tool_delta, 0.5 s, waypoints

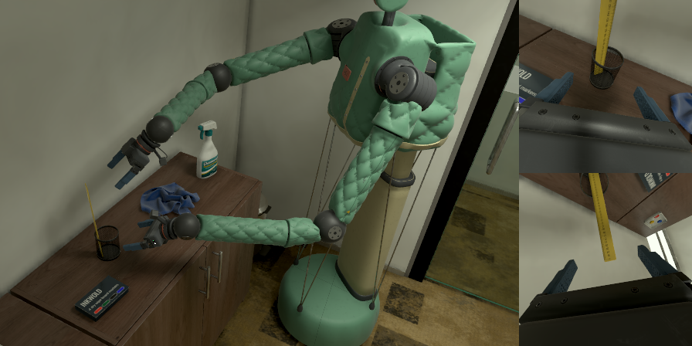R -374 940 1282, -65 70 -31, 43 0 -90, 110. L -314 1162 1240, -87 45 18, 20 -1 98, 110. Camera 1276, 6 57 82, 100 -10 0

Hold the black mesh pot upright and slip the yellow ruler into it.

R500497499500499499500 L501503502500500501500
